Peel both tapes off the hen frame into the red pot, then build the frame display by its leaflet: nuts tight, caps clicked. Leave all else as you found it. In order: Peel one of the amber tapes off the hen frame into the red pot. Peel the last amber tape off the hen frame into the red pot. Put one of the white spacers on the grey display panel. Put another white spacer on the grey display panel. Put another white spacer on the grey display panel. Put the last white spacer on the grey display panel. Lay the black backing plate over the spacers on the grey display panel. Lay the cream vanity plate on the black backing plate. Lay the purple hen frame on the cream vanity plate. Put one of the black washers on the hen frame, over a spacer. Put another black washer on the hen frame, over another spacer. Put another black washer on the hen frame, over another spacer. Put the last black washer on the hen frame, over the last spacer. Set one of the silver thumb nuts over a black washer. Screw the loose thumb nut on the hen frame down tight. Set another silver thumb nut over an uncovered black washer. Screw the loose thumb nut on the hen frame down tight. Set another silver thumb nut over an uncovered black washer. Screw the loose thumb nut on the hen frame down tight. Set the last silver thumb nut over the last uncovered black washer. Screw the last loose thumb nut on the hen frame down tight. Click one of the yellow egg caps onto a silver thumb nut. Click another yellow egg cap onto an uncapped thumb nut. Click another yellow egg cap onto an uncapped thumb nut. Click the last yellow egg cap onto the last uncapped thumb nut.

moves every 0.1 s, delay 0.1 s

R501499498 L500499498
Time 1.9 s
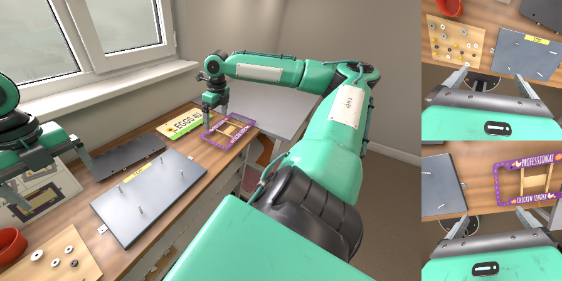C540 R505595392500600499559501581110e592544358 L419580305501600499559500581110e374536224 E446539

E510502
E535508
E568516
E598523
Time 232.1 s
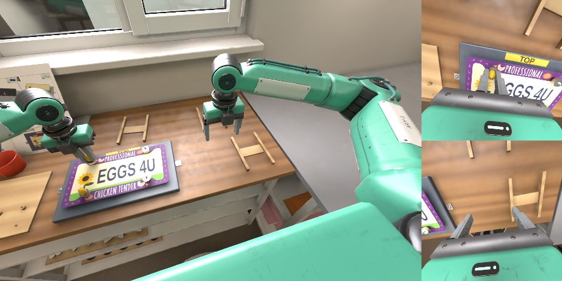C548 R509605346500600501596499528092e601566340 L399619331500600500596500528015e346558254 E484548

L501502499
L501505499
L500505499
L500505499
hold
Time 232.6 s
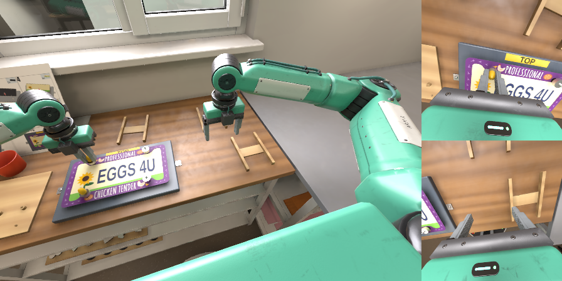C548 R509605346500600501596499528092e601566340 L399621331500600501596500528015e346558255 E484548

hold
L500500499
L500496499
Le500496502
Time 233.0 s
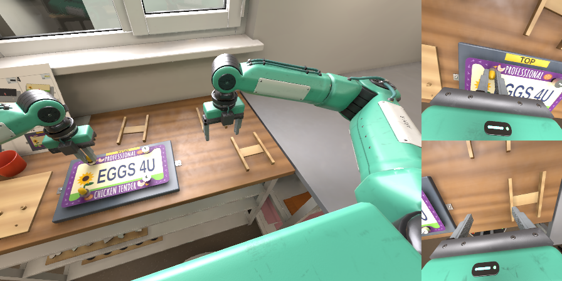C548 R509605346500600500596499528092e601566340 L399620331500600500596500528015e346558255 E484548

L500495499500500500500
hold
hold
L500495499500500500512
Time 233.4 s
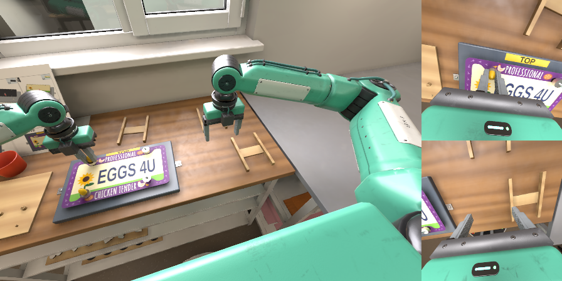C548 R509606346500600501596499528092e601566340 L399621331500600500596500528015e347558254 E484548

hold
hold
hold
L501498499
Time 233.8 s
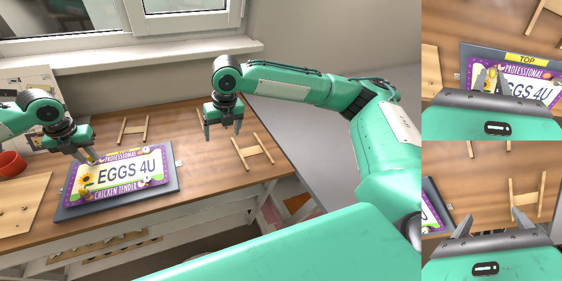C548 R509606346500600501596499528092e601566340 L399620331500600500596500528027e346558255 E484548

L501487499
L499476498
L489476493
L478483488
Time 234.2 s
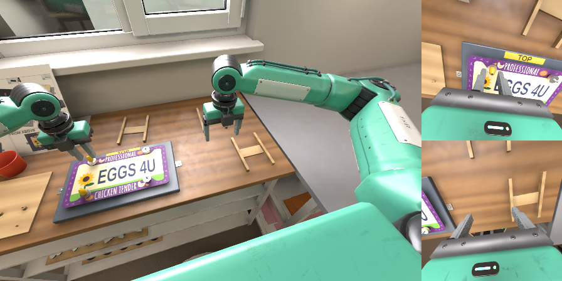C548 R509606346500600501596499528092e601566340 L398613331500600500596500528027e345555252 E484548

L465492482
L457497478
L454499477e490499461
L454499477
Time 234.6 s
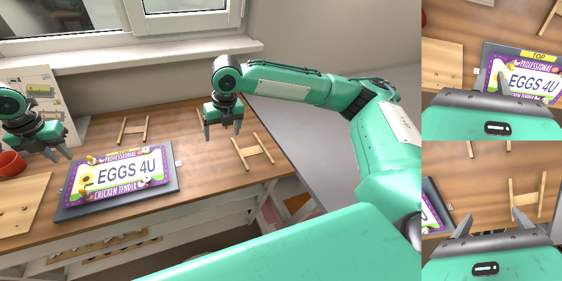C548 R509606346500600501596499528092e601566340 L382610323500600500596500528027e341555236 E484548

L454499477
L454499477
L453499476
L454499476
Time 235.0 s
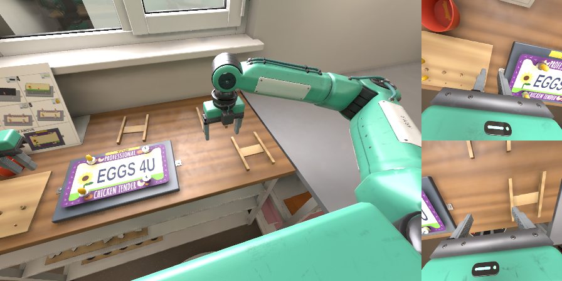C548 R509605346500600501596499528092e601566340 L360609313501600500596499528027e339556220 E484548

L454499477
L454499477
L455499477e502499478
L454499476e501498481
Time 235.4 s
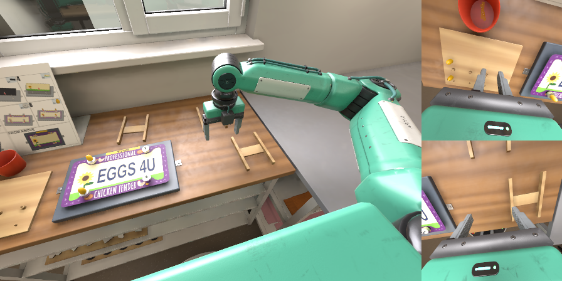C548 R509605346500600501596499528092e601565340 L340610303501600500596499528027e339557208 E484548

L454499477
L455502477
L462511481
L472521486
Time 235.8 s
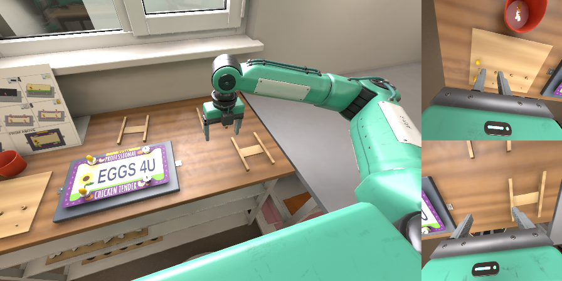C548 R509605346500600501596499528092e601566340 L319611293501600500596499528027e340558202 E484548

L485525492500501501500
L495523497
L500515499
L502507499
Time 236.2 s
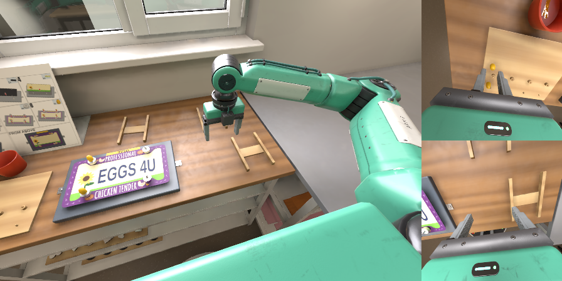C548 R509605346500600501596499528092e601566340 L313621290500600499596500527027e340559201 E484548

L502502499
hold
hold
hold
L501498500
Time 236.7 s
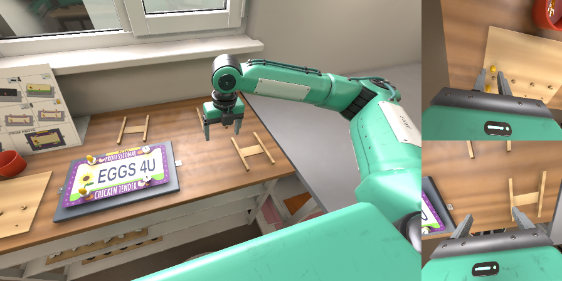C548 R509605346500600501596499528092e601566340 L313624290500600499596500527027e340559201 E484548

hold
L502498501
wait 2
L501498499
hold
L501500499
L501506499
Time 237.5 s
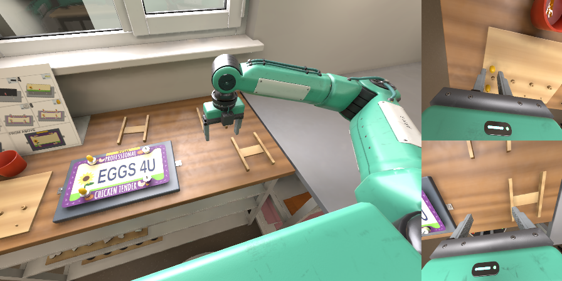C548 R509605346500600501596499528092e601566340 L313623290500600500596500527027e340559201 E484548

L502513499500499500500
L502514499
L502511499
L501507499501500500500
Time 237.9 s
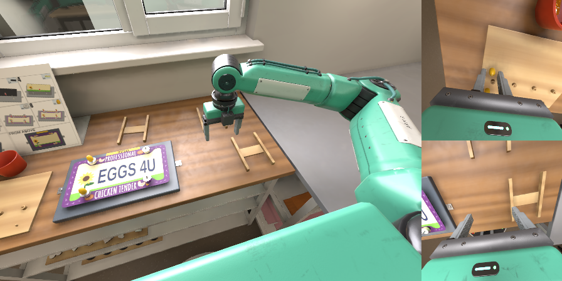C548 R509605346500600501596499528092e601566340 L314629290500600499596500528027e340559202 E484548

L501504500
hold
hold
L501499499
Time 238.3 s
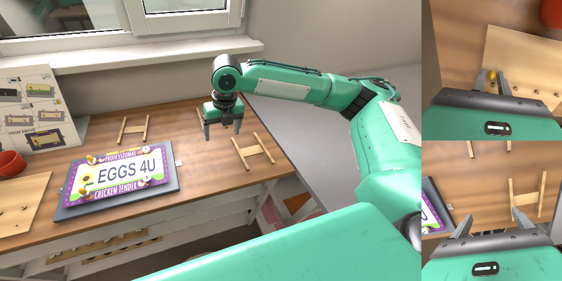C548 R509605346500600501596499528092e601566340 L313631290500600500596500528027e340560202 E484548

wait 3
L501498499500500500480
hold
hold
L501499500
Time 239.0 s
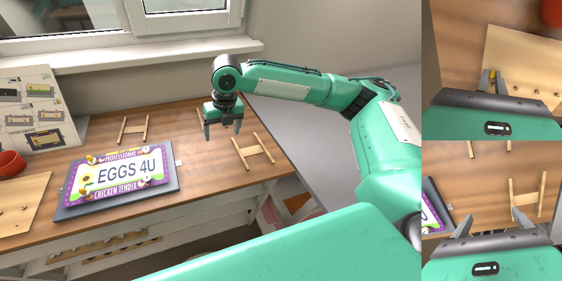C548 R509605346500600501596499528092e601566340 L313631290500600500596499528015e340560202 E484548

L501491500
L502477499
L505464500
L511455503
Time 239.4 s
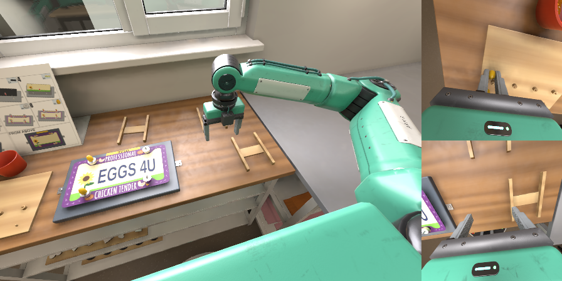C548 R509605346501600501596499528092e601566340 L314625290500600500596500528015e340559200 E484548

L523460508
L537473515
L547487519
Re499500501 L551495521e498496518
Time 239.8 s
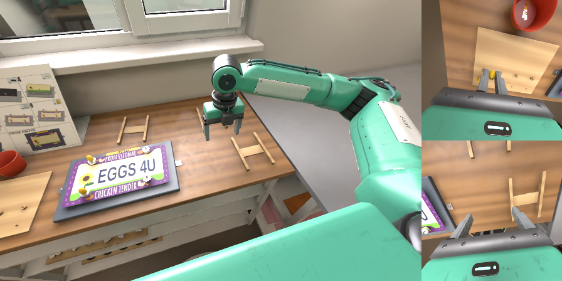C548 R509605346500600501596499528092e601566340 L326610295500600500596500528015e339558204 E484548

L551499520e498495521
L550498520
L551499520
L551499521
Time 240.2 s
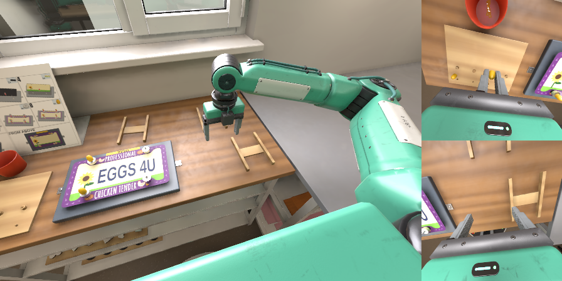C548 R509605346501600501596499528092e601566340 L348610304500600500596500528015e339556213 E484548

L550499520
L551499520500500500500e502496535
L550498520e504495539
L551498520e505496539
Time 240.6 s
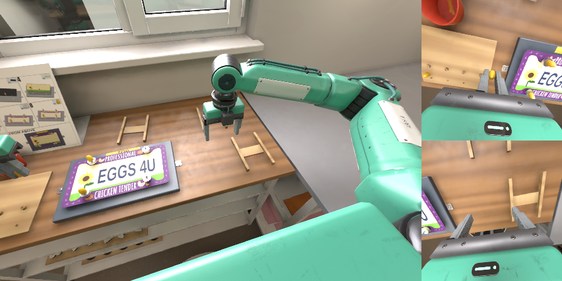C548 R509605346501600501596499528092e601566340 L370610313500600500596500528015e339555228 E484548

L552499520e508497543
L550498520
L551499521
L551499521
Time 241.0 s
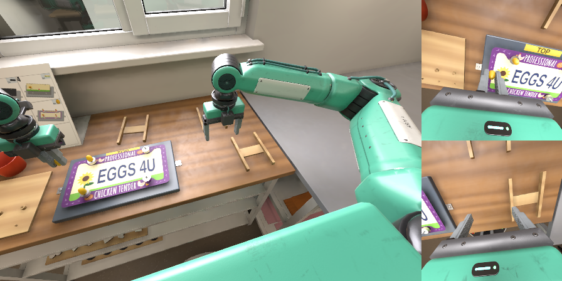C548 R509605346500600501596499528092e601565340 L392610323500600500596500528015e344554247 E484548

L551499520e519497547
Re499504500 L550499520e522496546
L549499520e523498543
L550499520e527498544
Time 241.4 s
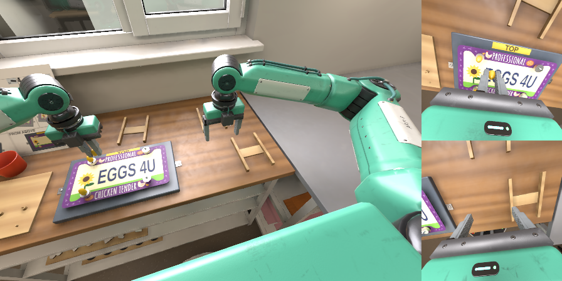C548 R509605346500600501596499528092e601567340 L414610332500600500596500528015e353553267 E484548

L550499520
L550500520
L541505516
L527511510
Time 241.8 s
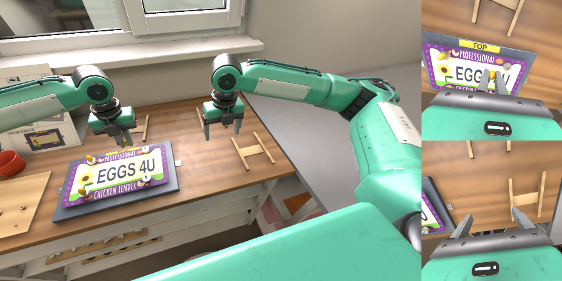C548 R509605346500600501596499528092e600566340 L434610340500600500596500528015e363552281 E484548

L514514505
L505510501
L501505499
hold
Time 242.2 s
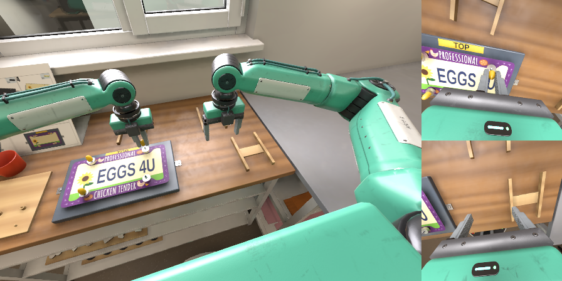C548 R509605346500600501596500528092e600566340 L442615343500600500596500528015e368555287 E484548

hold
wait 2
L499499499
L498500498
hold
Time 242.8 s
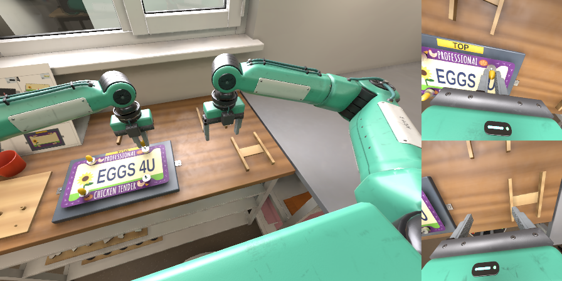C548 R509605346500600501596500528092e600566340 L442615343500600500596500528015e368555286 E484548

hold
hold
L501504500
L501508500
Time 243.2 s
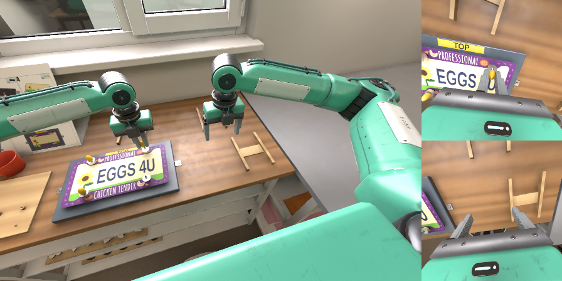C548 R509605346500600501596500528092e600566340 L441616343500600500596500528015e368556286 E484548

L500508499
L500505499
L500503499
hold
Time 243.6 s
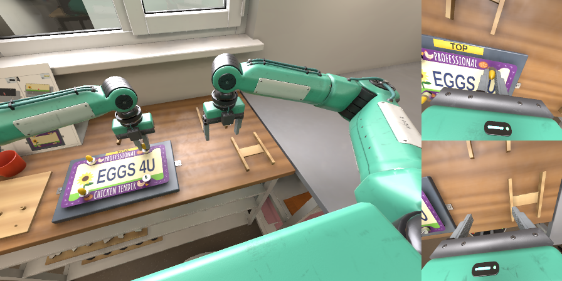C548 R509605346500600501596500528092e600566340 L442619343500600500596500528015e368557286 E484548

hold
hold
L500502499
L500505499e500501501
L500505499e501501501
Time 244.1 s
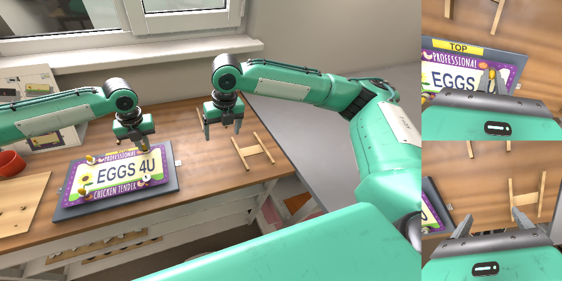C548 R509605346500600501596500528092e600566340 L441620343500600500596500528015e368558287 E484548

L500506499e502502502
hold
hold
L500501499
L500497499
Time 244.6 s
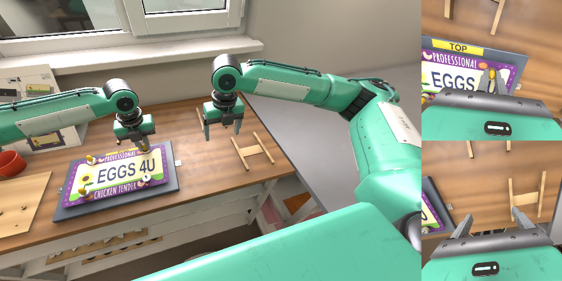C548 R509605346500600501596500528092e600567340 L441620344500600501596500528014e368557287 E484548

hold
L500496499
hold
hold
